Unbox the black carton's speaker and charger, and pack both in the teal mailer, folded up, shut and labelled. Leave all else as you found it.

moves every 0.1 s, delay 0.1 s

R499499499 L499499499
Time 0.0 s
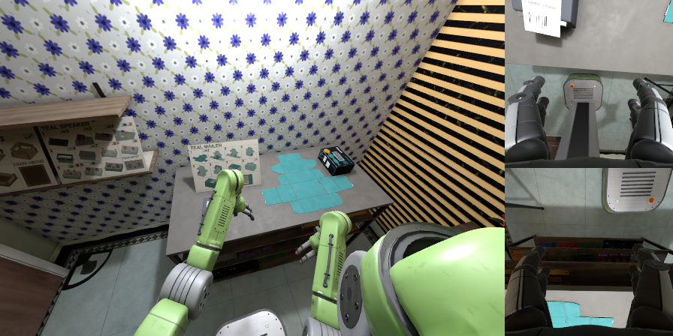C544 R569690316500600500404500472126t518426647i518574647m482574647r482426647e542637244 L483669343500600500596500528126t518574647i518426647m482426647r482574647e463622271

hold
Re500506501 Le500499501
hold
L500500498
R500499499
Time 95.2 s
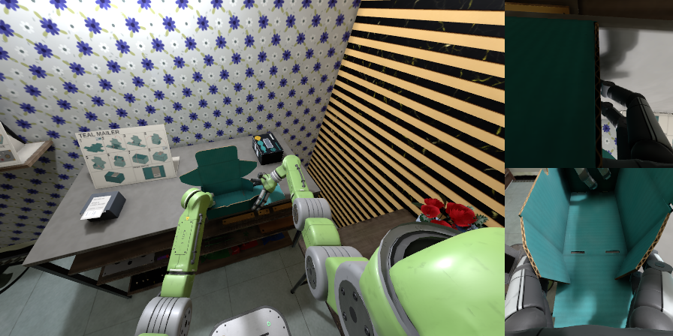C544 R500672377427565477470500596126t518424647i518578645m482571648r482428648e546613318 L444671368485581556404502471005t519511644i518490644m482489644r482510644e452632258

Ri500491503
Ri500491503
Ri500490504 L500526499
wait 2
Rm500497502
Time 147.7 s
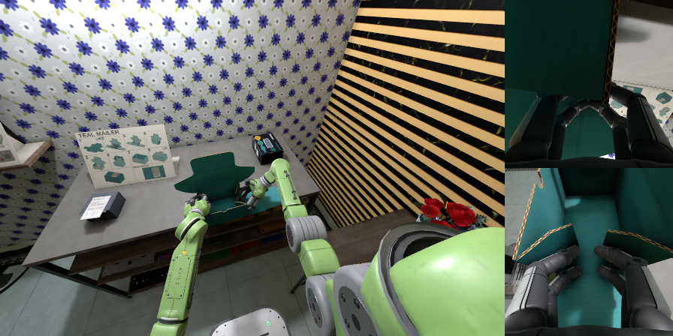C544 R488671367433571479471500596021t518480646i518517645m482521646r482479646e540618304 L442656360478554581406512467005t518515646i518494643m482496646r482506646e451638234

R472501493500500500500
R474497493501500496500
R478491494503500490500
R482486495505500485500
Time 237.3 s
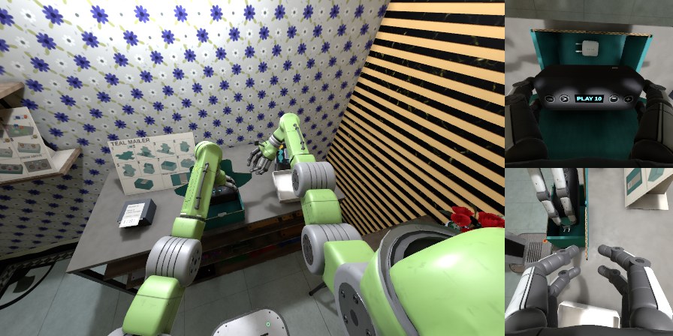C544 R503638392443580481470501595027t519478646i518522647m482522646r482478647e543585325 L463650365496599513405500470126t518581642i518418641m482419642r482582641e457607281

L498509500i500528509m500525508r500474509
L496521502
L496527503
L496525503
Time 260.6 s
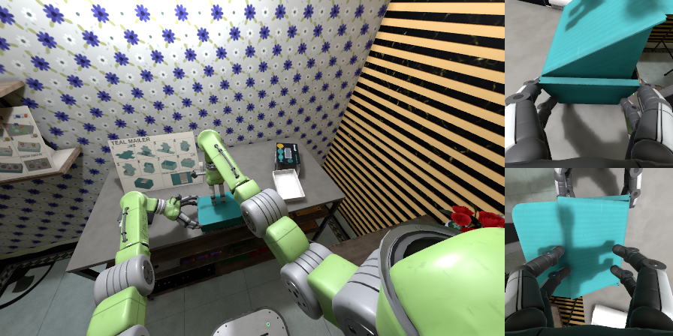C544 R465647359498598483475516595071t519456646i518543647m482543647r482462646e510595307 L439673353577561520525500403126t518574646i518431646m482440648r482561648e427619274

R505483492500499500500t500495500i500505500m500505500r500490501
R506488486500499500500m500505500r500489500
R507492481r500490500
R507493481
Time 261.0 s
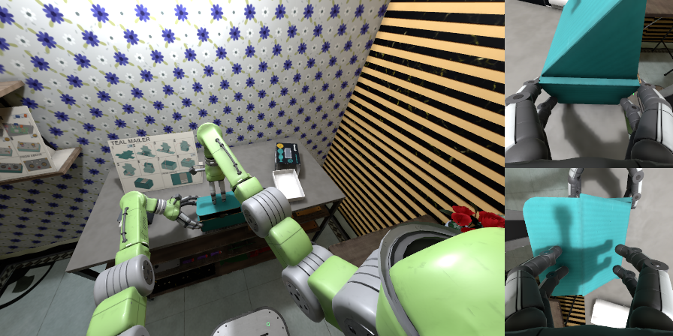C544 R466639356498598483472516595081t519451646i518548647m482548647r482456647e512591304 L439673353577561520525500403126t518574646i518431646m482440648r482561648e427619273

R505496488
R502498495
hold
hold
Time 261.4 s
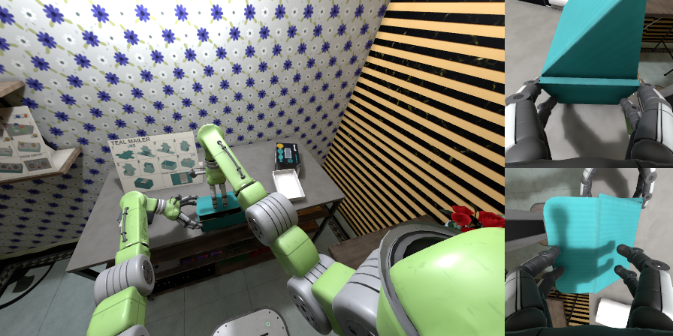C544 R468637351498598483472516595083t519450646i518550647m482550647r482450647e514590300 L439673353576561520526500403126t518574646i518431646m482440648r482561648e427619274

hold
hold
R502500500 Lt500488504i500526505r500481502
R503500501
hold
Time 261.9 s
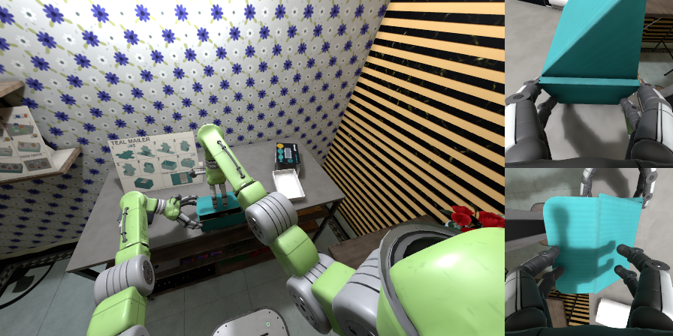C544 R468637351498598482472516594083t519450646i518550647m482550647r482450647e514590300 L439673353576561520526500403126t518574646i518431646m482440648r482562648e427619273

hold
R502500499499500499500
R501506498495500498500
R500512497493500498500
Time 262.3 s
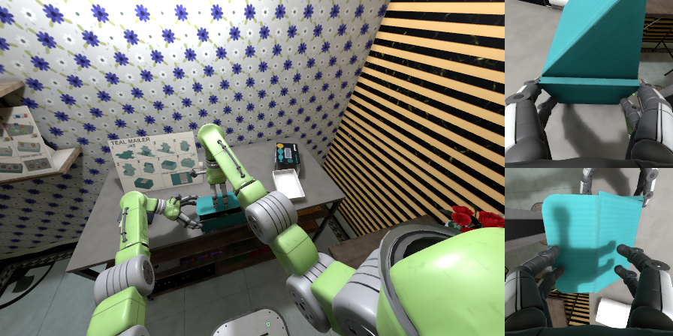C544 R468638352499598481472518594083t519450646i518550647m482550647r482450647e513590301 L439673353576561520526500403126t518575646i518431647m482440649r482562648e427619273

R500514497499500500500
R500513498508500503500
R501513499513500504500r500500499
R501512502513500504500t500504500i500498500m500497500r500502500
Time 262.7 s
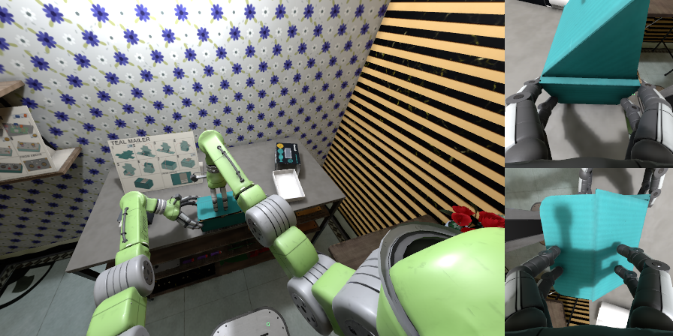C544 R468644351498599483472515595083t519450646i518550647m482550647r482448647e513593300 L439673353576561520526500403126t518575645i518431647m482440649r482562648e427619273

R500511504512500504500i500496500m500496500r500505500
R499509506511500504500t500505500i500495500m500495500
R499508507509500503500i500495500m500495500
R499508508507500502500i500495500m500495500r500509500
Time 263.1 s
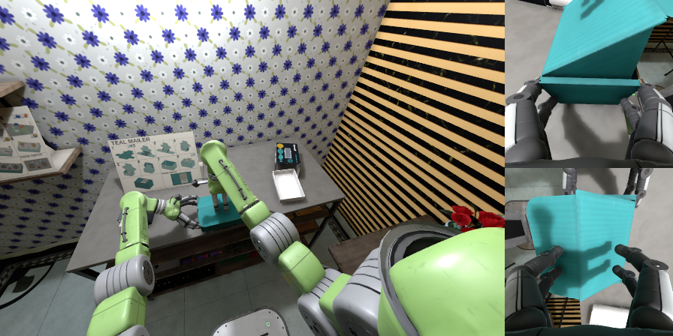C544 R467648354493600500471498596075t519455646i518546647m482546647r482447646e516605295 L439673353576561520526500403126t518575645i518431647m482440649r482562648e427619274

R498507508503500501500i500495500m500495500r500513500
R498506508499500500500t500501500i500496500
R499503506t500503500r500506501
Rt500504500r500506501
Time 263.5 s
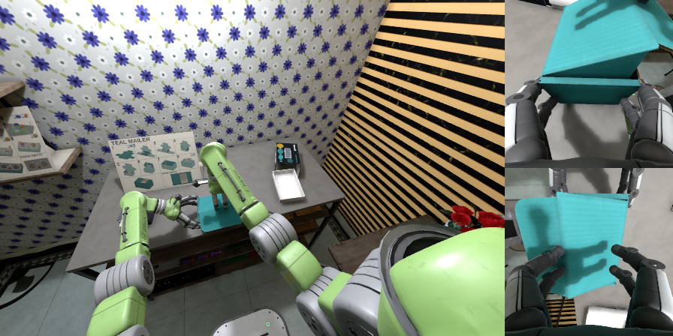C544 R466650357493600502471496596069t519456646i518541647m482541647r482452646e516607296 L439673353576561520526500403126t518575645i518431647m482440649r482562648e427619274

Rr500506500
Rr500505500
R501500499500500500500t500496500i500505500m500504500r500503500
R501497498494500497500
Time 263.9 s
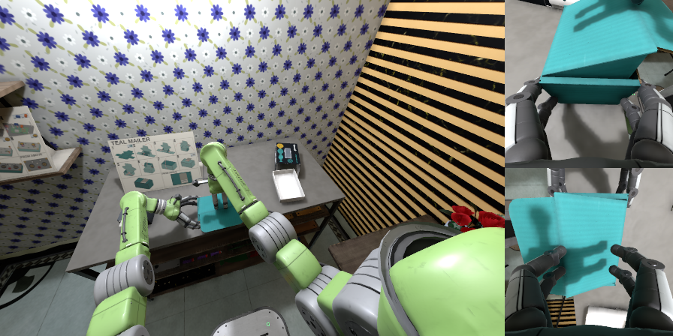C544 R466650358493600502471496596065t519459646i518540647m482541647r482453646e515607296 L439673353576561520526500403126t518575645i518431647m482440649r482562648e427619274

R501493496487499495500m500504500r500503500
R500489494484499494500
R500490493485500493500t500498500i500502500m500503500r500499501
R501493492491500495500t500492500i500508500m500508500r500492501
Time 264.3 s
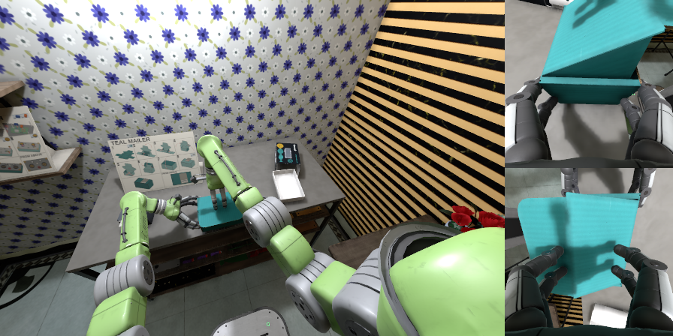C544 R466648355500599484471516594074t519455646i518545647m482544647r482456646e512597302 L439673353576561520526500403126t518575645i518431647m482441649r482562648e427619273

R501497492t500487500i500513500m500513500r500485500
R502500491t500485500i500515500m500515500r500484500
R502500492501500499500m500511500
R502501492501500499500
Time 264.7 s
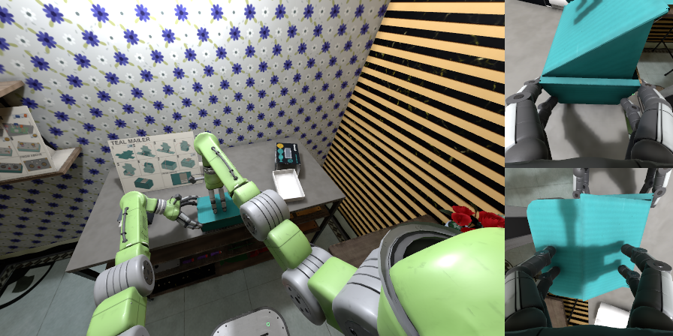C544 R466647352504598479472521594101t519441647i518558647m482558647r482441647e510592304 L439673353576561520526500403126t518575645i518431647m482440649r482562648e427619273

R501501492501500499500
R501501491
R501501492502499500500
R502502492t500494500i500506500m500506500r500494499
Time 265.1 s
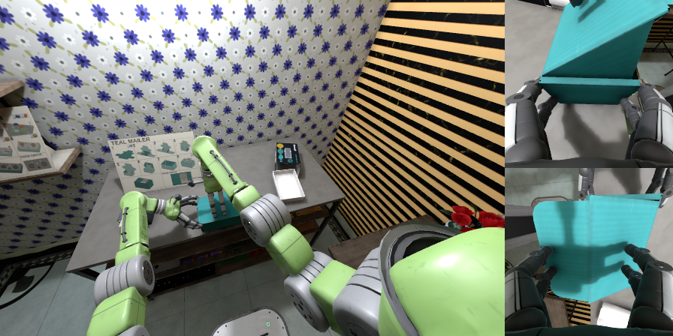C544 R466648349505598480472520594107t519438646i518561647m482562647r482438647e510593301 L439673353576561520526500403126t518575645i518431647m482441649r482562648e427619273

R503503492502500500500t500491501i500512500m500512500r500486499
R503504492503500500500t500489500i500513499m500513499r500483497
R503505492504500501500t500494500i500508499m500508499r500486497
R503505492505500501500t500494498r500497499
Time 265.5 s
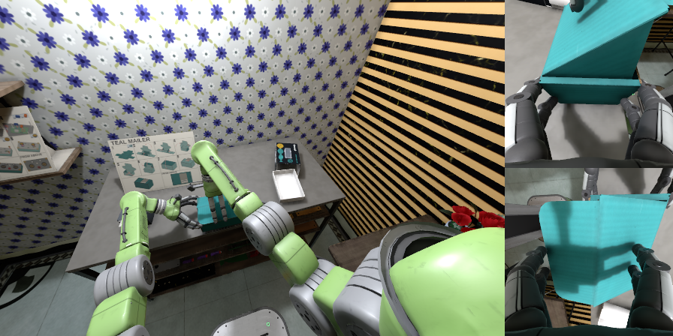C544 R467649346505599484471517594126t519428647i518574646m482574646r482423645e512596297 L439673353576561520526500403126t518575645i518431647m482441649r482562648e427619273

R503504492505500502500t500498499r500503501
R503504493504500502500
R503506493504500501500 Lt501488504i499526505m499519502r499482502
R503510494507500502500i500497501
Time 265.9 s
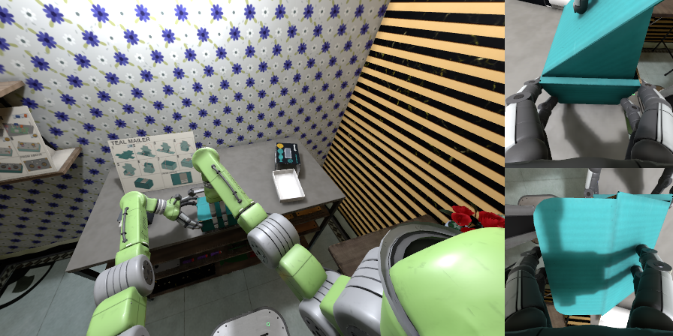C544 R467651344503600490471510595126t519425646i518577645m482577645r482424645e515601292 L439673353576561520526500403126t518575645i518431647m482441649r482562648e427619273

R502514494510500503500m500497501
R502517495512500503500i500496501
R502517497512500503500i500496502m500497501
R502512498507500502500i500496502m500497501
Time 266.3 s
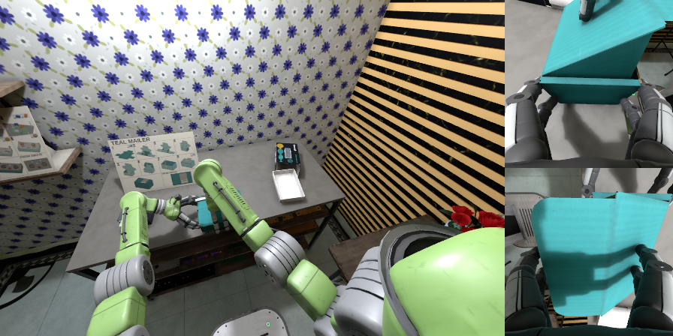C544 R468656343498600507471493596126t519425646i518576645m482576646r482424646e519610284 L439673353576561520526500403126t518575645i518431647m482441649r482562648e427619274

R502506499502500501500
hold
R501502499
R501502499
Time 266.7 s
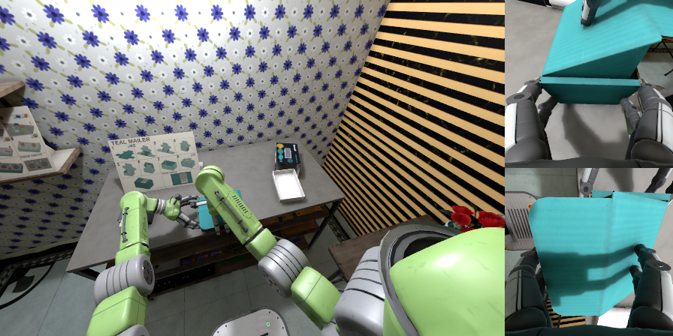C544 R468658343496599512471488595126t519425646i518575646m482575646r482424646e522614281 L439673353576561520526500403126t518575645i518431647m482441649r482562648e427619274

R501507499501500500500
R502512499502500500500
R501512500502500500500i500496501
R500509503502500501500
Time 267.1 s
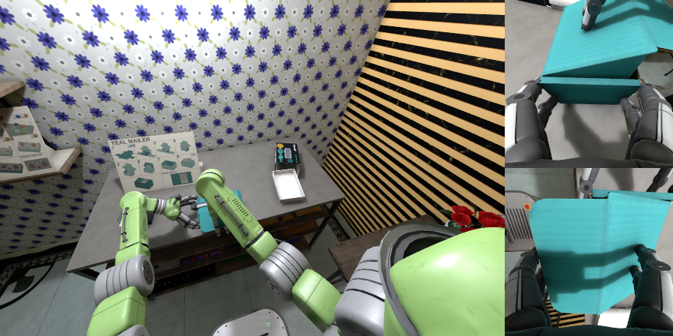C544 R468661343496599515472485595126t519425646i518575646m482575646r482424646e522616280 L439673353576561520526500403126t518575645i518431647m482441649r482562648e427619274

R500507505502500501500m500499501
R500506506503500501500
Ri500498502r500504502
R500503502t500502501r500505503
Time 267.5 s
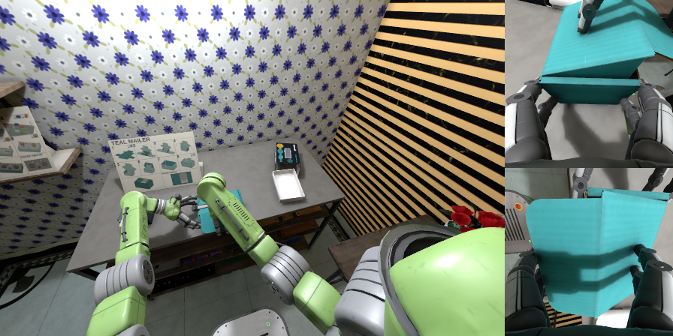C544 R467663345494598520472479594126t519423645i518575646m482576646r482421644e523619279 L439673354576561520526500403126t518575645i518431647m482441649r482562648e427619274

Rr500506503
Rt499503502r500507504
Rr500508503
Rr500509503
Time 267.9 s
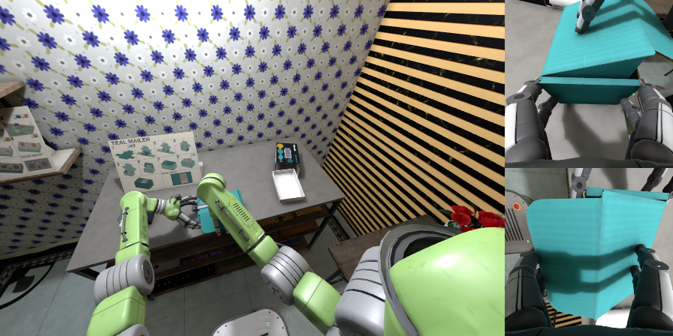C544 R467663345494598521472478594126t518424646i518576646m482576646r482421645e523619278 L439673354576561520526500403126t518575645i518431647m482441649r482562648e427619274

Rt500503501i500496501r500509503
Rt500503501i500495501m500497501
R501503501r500507503
hold
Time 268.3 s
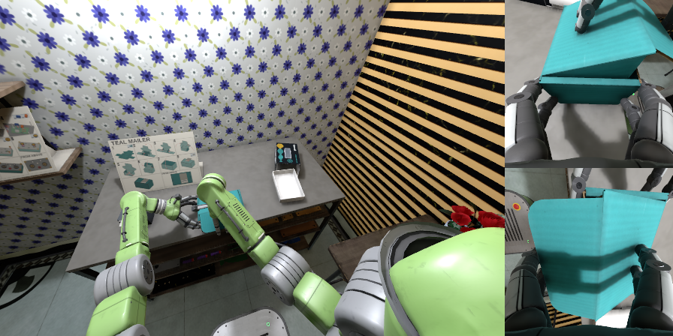C544 R467663345494598521472478593126t518425646i518576645m482576646r482424645e523619278 L439673354576561520526500403126t518575645i518431647m482441649r482562648e427619274

Rr500507503
Rt501502501i500495502
Rm500496502
R500502504500500500500i500494503
R499502508501500500500r500507503
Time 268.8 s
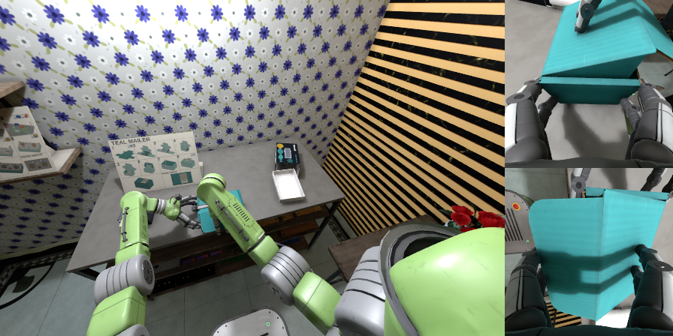C544 R467663345494598521472478593126t519425646i518576645m482576646r482424646e523619278 L439673354576561520526500403126t518575645i518431647m482441649r482562648e427619274

R497502511
R497500513497500499500m500496501
R497497514r500508503
R497493514499500500500t500501500
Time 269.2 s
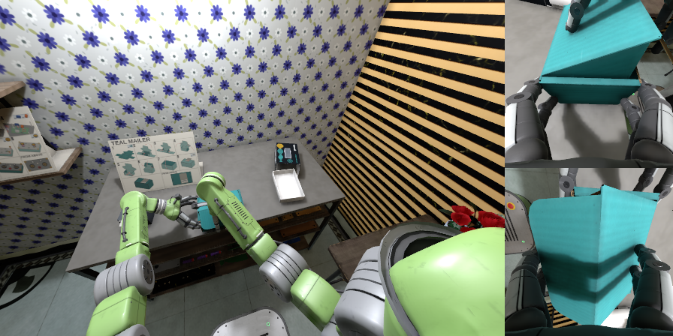C544 R466663349493597522472477593126t519425646i518575646m482575646r482425646e522619281 L439673354576561520526500403126t518575645i518431647m482441649r482562648e427619274

R496491513
R496490513501500501500i500500499m500502500r500506502
R497489513t500499499i500503498m500503499r500505502
R497490513501500500500i500504498
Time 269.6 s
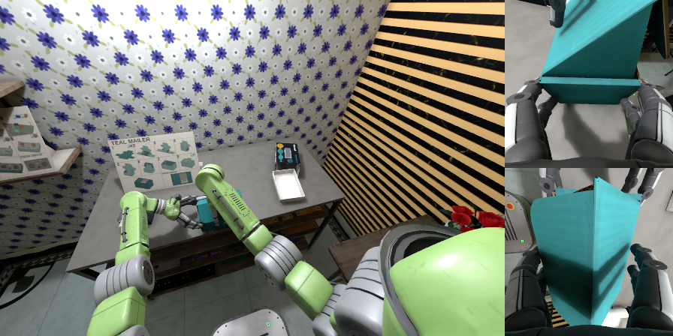C544 R464660354493597522472477593126t519426647i518571648m482572647r482427647e519616285 L439673353576561520526500403126t518575645i518431647m482441649r482562648e427619274

R496491513501500500500i500504499r500503502
R496493513t500499500r500503501
R496495514
R496497515r500504501
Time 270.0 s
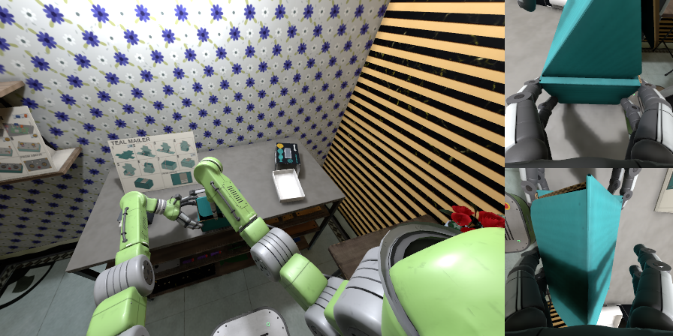C544 R463656360493597523472476593126t519425646i518575646m482575646r482426647e516613289 L439673353576561520526500403126t518575645i518431647m482441649r482562648e427619274

R496500514r500503501
R497501513
R498501509
Rr500503501
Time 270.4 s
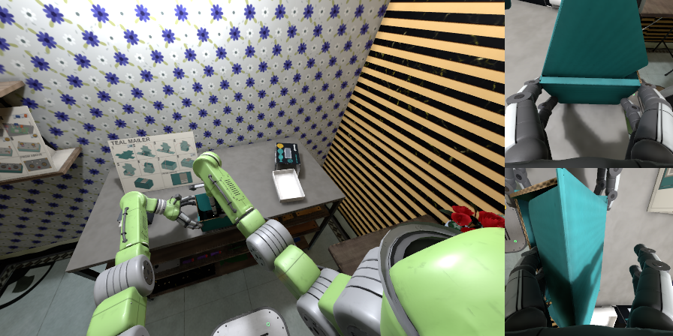C544 R461656366493597523472476593126t519425646i518576646m482575646r482426646e514611293 L439673353576561520526500403126t518575645i518431647m482441649r482562648e427619273

hold
hold
R503495492499500500500t500505501i500495501m500496501r500502501
R506492484498500500500t500507501i500494501m500493501r500501501 Li500527505
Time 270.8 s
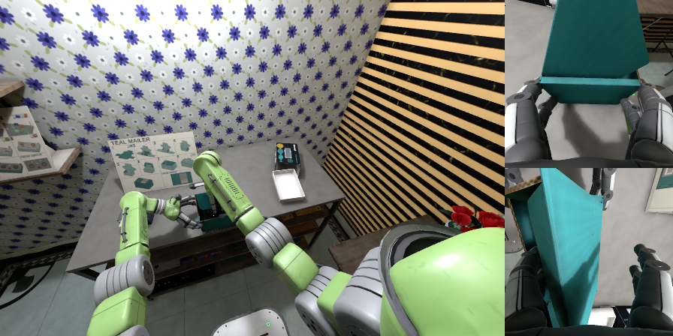C544 R460656367493597523472476593126t519425646i518575646m482575646r482426646e513610294 L439673353576561520526500403126t518575645i518431647m482441649r482562648e427619273

R507489480497500499500
R507489481496500498500t500499500i500494500m500493500
R506489482495500498500i500491500r500499500
R506489482494500498500i500496500m500496500
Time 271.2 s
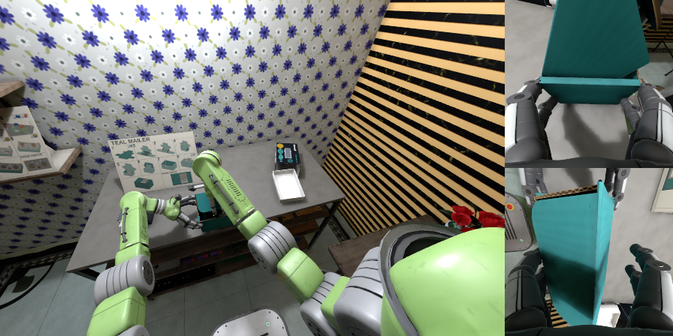C544 R462652360494598520471480594122t519431647i518569647m482567647r482426647e515609291 L439673353576561520526500403126t518575645i518431647m482441649r482562648e427619273

R506486483494500498500i500497500m500496500
R506485485493500498500t500503501m500498501r500505502e499490502
R505484491490500498500t500509502i500491502m500491502r500513504e495484511
R504485498486500497500t500512503i500486502m500487502r500518505 Le500503501
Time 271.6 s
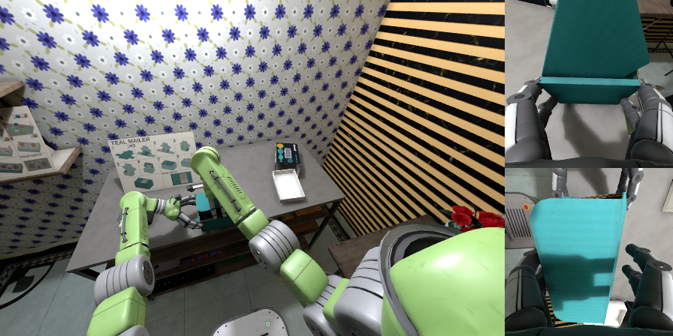C544 R465647353497599511471488595119t519428647i518563647m482562647r482425647e516605290 L439673353576561520526500403126t518575645i518431647m482441649r482562648e427619273

R504489504485500497500t500503499i500498499m500498499r500502499
R504496507485500497500t500504498i500497498m500497498r500502497
R502501511486500497500t500506498i500507498m500496498r500502496
R501505512487501498500t500510499m500491499r500507498
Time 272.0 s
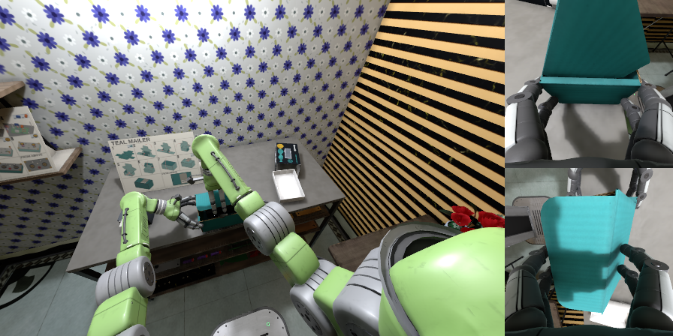C544 R466643354501600491471509595103t519436648i518556648m482555648r482436649e512595299 L439673353576561520526500403126t518575645i518432647m482441649r482562648e427621273

R501505509t500501500i500499500m500500499r500499500
R502507505500500501500t500505501i500488500m500490501r500505502
R503509502504500502500t500511502i500478500m500480501r500513503
R503508501506500502500t499516502i500477500m500476500r500522502
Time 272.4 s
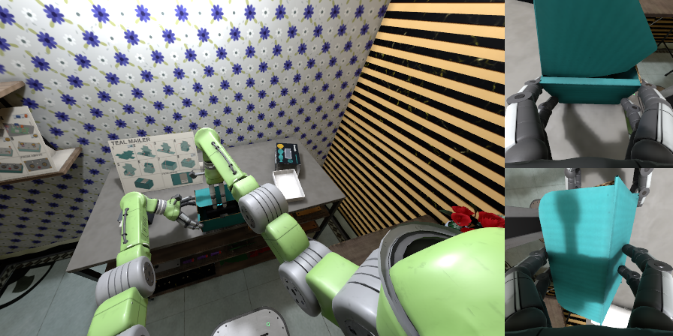C544 R466645357503598480472520594103t519439646i518558647m482555646r482438647e509590307 L439673353576561520526500403126t518575645i518432647m482441649r482562648e427621273

R502510500505500501500t499516501i500480500r500519502
R502513499502500500500t499512501i500481500m500479500r500515501
R503518498500500500500i500481500r500511501
R503522496499500500500m500482501r500509501
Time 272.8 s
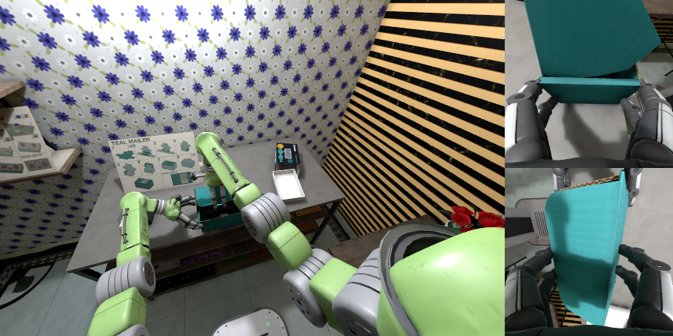C544 R465647359499599490472509595087t518446648i518550646m482549646r482448649e511596304 L439673353576561520526500403126t518575645i518432647m482441649r482562648e427621273

R504519496
hold
hold
hold
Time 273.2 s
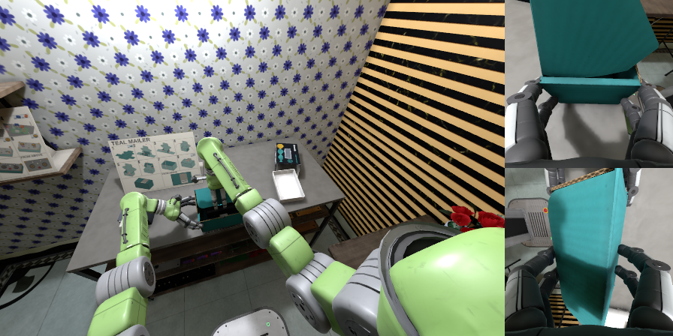C544 R465651360498600493472506596085t518448648i518549646m482548646r482450649e512599302 L439673353576561520526500403126t518575645i518432647m482441649r482562648e427621273

R504508494498499499500t500505500i500487501m500486501r500505500
R504507493501499499500t500502500i500495501m500495501r500502500
R504506492502500500500t500499500i500501500m500501500r500499500
R504504493503500501500
